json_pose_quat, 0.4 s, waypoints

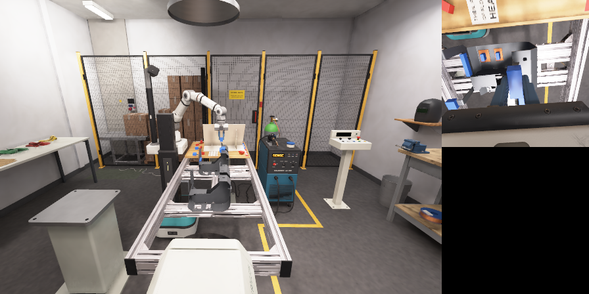R -309 -506 253, -1 -1 -100, 0 -100 1, 22. Base. Camera -1794 -531 638, 96 2 -30, 2 -100 0
{"arm": {"position": [-0.309, -0.506, 0.253], "rotation": [0.004, 1.000, 0.000, -0.005], "gripper": 0.022}, "base": [0.000, 0.000, 0.000]}

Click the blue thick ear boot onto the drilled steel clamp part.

{"arm": {"position": [-0.309, -0.507, 0.243], "gripper": 0.000}}
